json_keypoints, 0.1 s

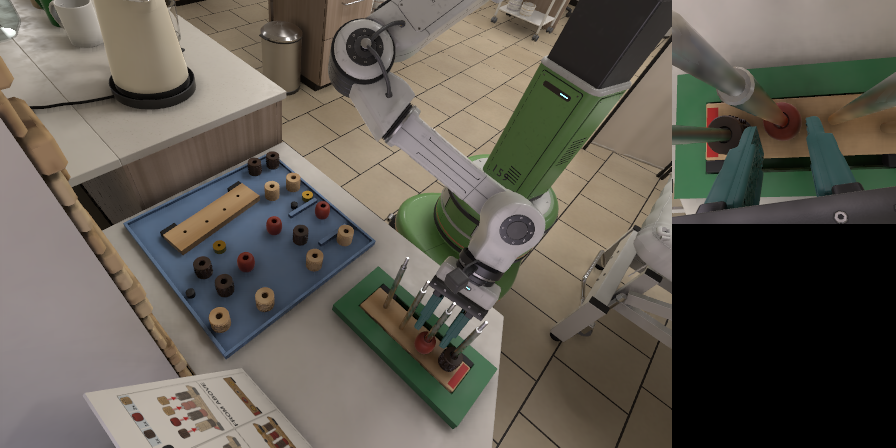R 674 376 784, 46 20 -86, 39 -92 0, 38. Base. Camera 1004 497 1366, -38 -52 -77, -88 47 11
{"arm": {"points": [618.7, 352.5, 887.3, 663.1, 403.0, 783.8, 685.8, 349.4, 783.7]}, "base": [0.0, 0.0, 0.000]}

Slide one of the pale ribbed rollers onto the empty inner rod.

{"arm": {"points": [597.6, 333.0, 901.0, 640.5, 387.7, 797.4, 666.5, 324.6, 797.3]}, "base": [0.2, 0.1, 0.000]}
